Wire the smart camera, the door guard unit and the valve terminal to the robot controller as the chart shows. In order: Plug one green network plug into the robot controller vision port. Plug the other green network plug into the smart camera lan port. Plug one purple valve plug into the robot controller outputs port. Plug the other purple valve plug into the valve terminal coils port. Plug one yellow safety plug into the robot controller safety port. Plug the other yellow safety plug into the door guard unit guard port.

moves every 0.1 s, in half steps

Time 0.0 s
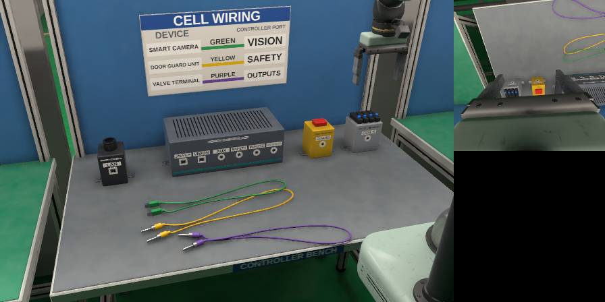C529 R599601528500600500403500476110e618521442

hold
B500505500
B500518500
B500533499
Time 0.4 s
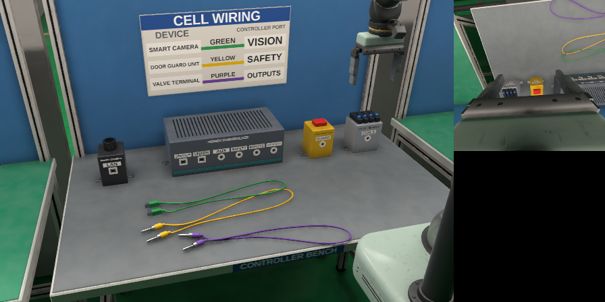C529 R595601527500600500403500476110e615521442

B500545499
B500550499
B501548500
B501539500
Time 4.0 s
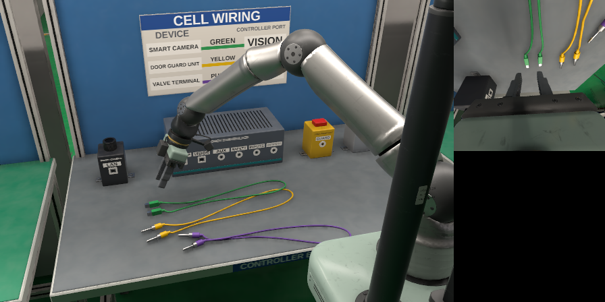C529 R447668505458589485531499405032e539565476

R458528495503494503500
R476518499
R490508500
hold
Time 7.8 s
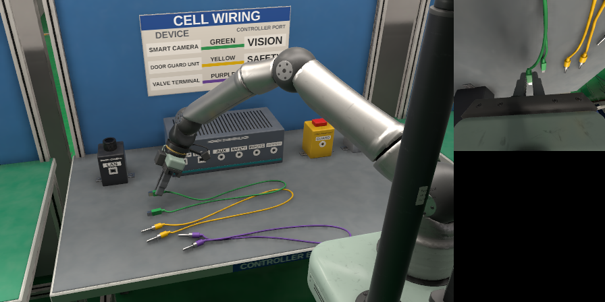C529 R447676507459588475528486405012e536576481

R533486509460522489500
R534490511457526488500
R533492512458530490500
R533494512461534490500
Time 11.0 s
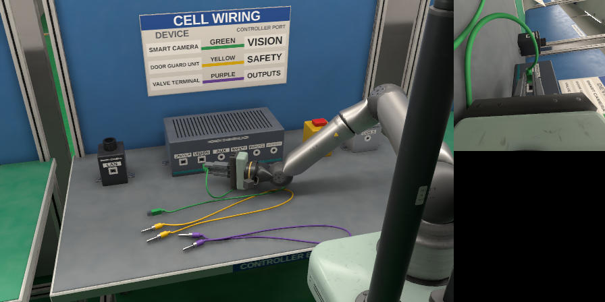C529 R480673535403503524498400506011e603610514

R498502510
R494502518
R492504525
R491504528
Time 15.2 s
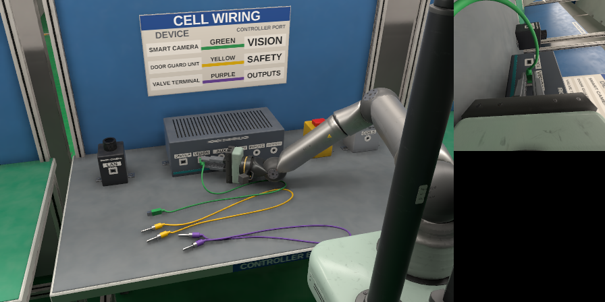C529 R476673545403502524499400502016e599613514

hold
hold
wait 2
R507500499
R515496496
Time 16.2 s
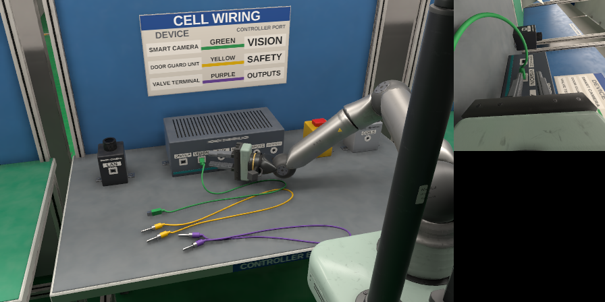C529 R483669542403502524499400502028e606605513

R510462471515486493500e517454492
R494474467523480487500
R478490464530474483500
R470500463535470482500
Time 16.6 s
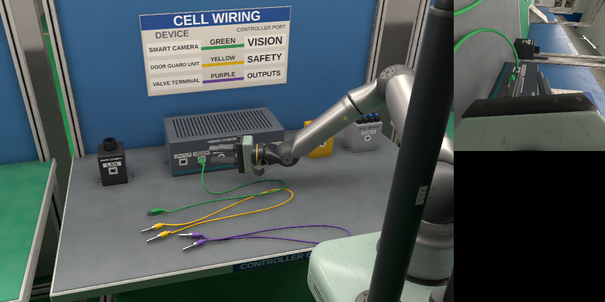C529 R483661535401508510490402484032e606595511

R467506462536468481500
R468506464536468481500
R468506464536468481500
R468506464536470481500
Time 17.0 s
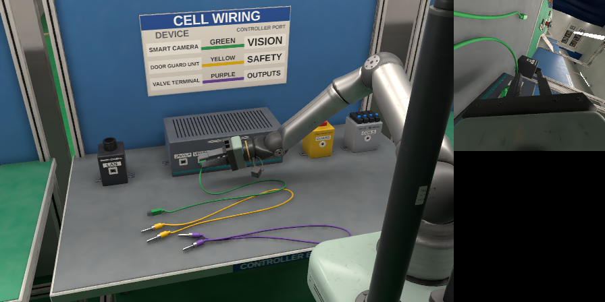C529 R477663528402520492485411458032e594586510

R468506464536470481500
R470508465538468480500
R471508467538468480500
R471506467535468480500
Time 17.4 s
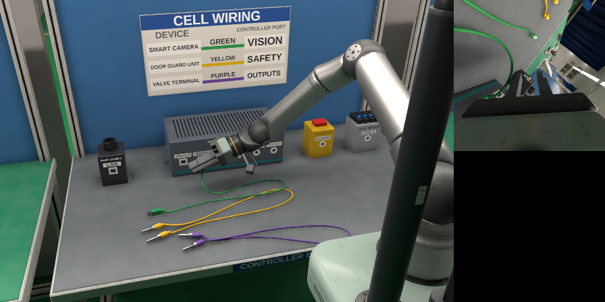C529 R470664520411539478487429431032e580577505

R471506467535470480500
R471508467538470480500
R471508470538468480500
R472508471536468481500
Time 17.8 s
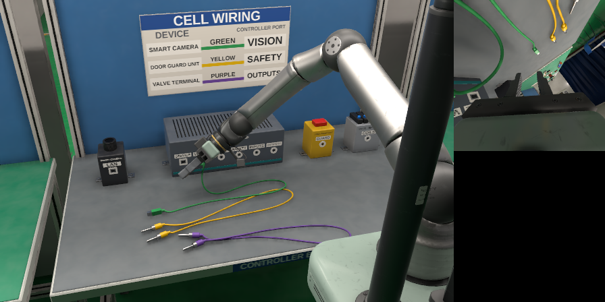C529 R463666512426561471499456410032e564569496

R473506470536470481500
R473506470538470480500
R472506471538470480500
R472508471535470480500
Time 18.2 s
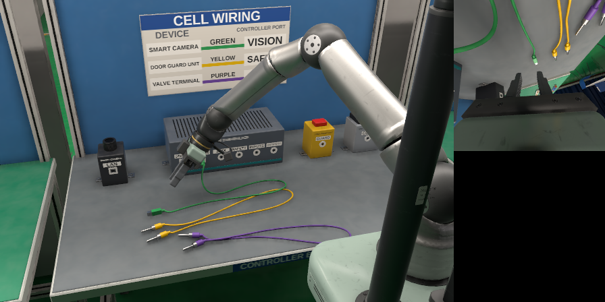C529 R457668505443578475517482403032e550563484

R470510473532472482500
R469516471527476486500
R469524471520484489500
R472528471512492493500
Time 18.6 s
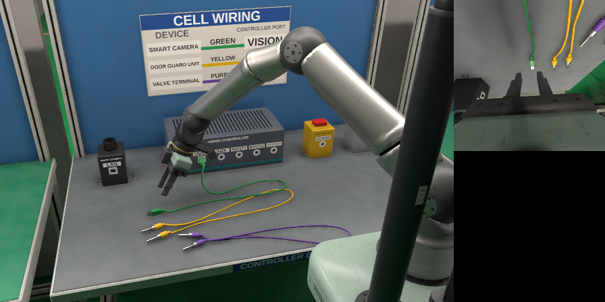C529 R450671499456588483533498406032e538563473

R478524479
R484514487
R493508495
hold
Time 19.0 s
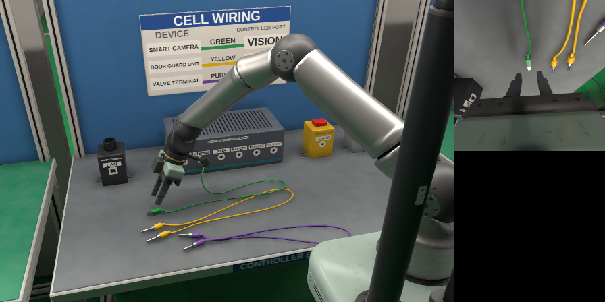C529 R446675496458589485534500406032e534566471

hold
hold
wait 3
R500506500
R500512500
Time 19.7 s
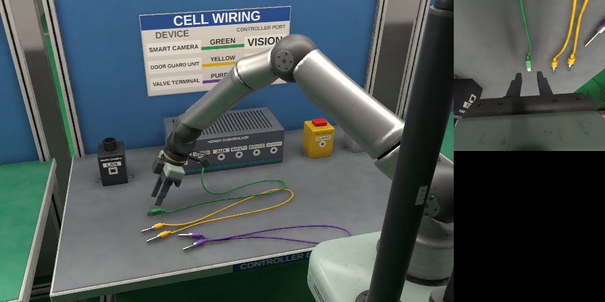C529 R447676496458589485534500406032e534566472

R500524500500498500500
R500532500
R500536500
R500534500
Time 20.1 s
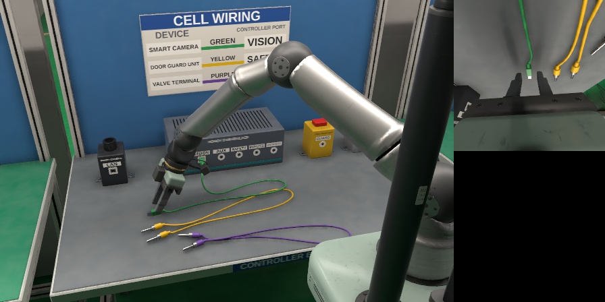C529 R446682496458589484535500406032e533570474

R502526499
R502516499500498500500
R500506500
hold
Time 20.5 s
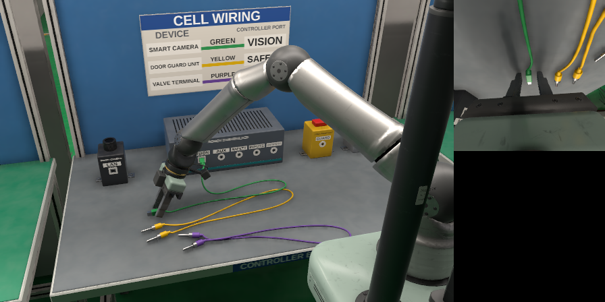C529 R447686496458589484536500407032e532573475

hold
R500500500500500500468
hold
hold
hold
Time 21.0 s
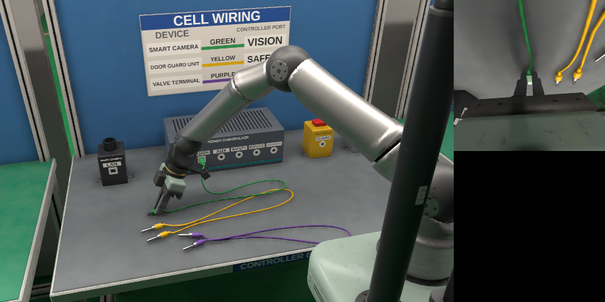C529 R447686496458589484536500407011e532573475

hold
hold
R498490501e498492491
R497476503498502501500
R491462502491506502500
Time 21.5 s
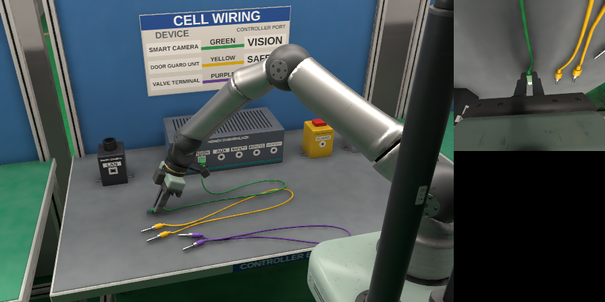C529 R446683496457589484535500406011e532571474

R488458504481510502500
R480462504468520505500
R476472502454530506500
R474482506442536508500
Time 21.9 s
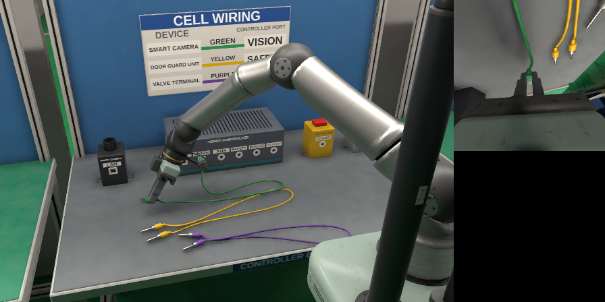C529 R442675497451582471521478405011e535573478

R471486505438540509500
R471488508439544508500
R471488508442544508500
R472490510447544507500
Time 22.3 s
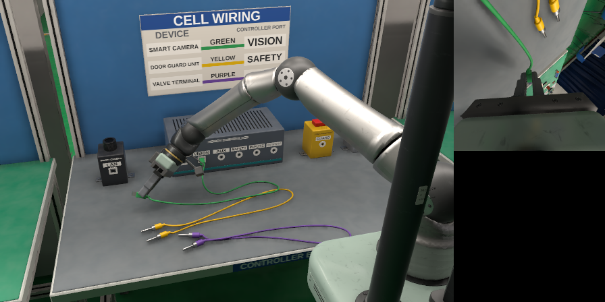C529 R436672498435562456494438422011e539584488

R472490513451544506500e517528525
R470490514455544508500e518524522
R471492515459542507500
R473490517464542506500
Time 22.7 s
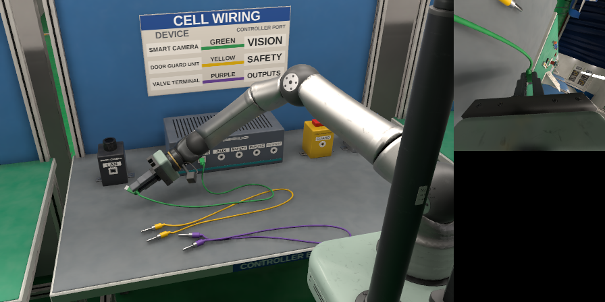C529 R430671501420545461478417449011e543590493

R474492516468542508500
R474492519472540510500
R474492519476538512500
R473492517482536512500
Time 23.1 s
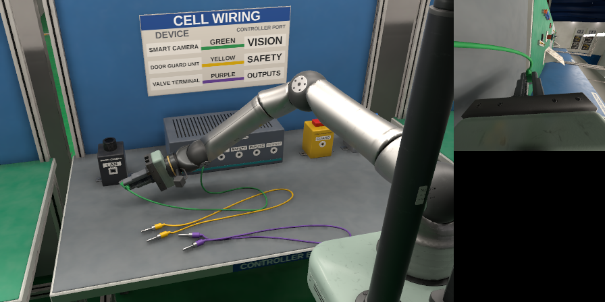C529 R424669505408532478473406479011e549596499

R474492519486536514500e523550522
R477490519487534516500e506540511
R477492519489534519500e485522494
R475492520491532520500
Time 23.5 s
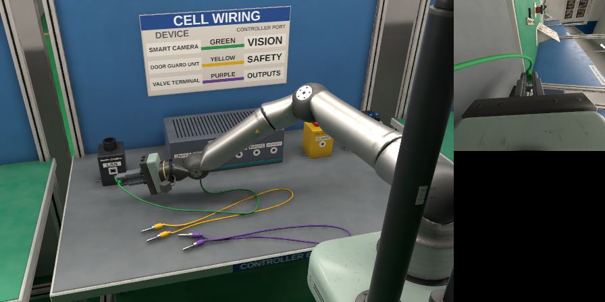C529 R418666509402518503482402498011e550605501

R476496522494530521500
R482504525495524519500
R484514525497518515500
R489522527498512510500
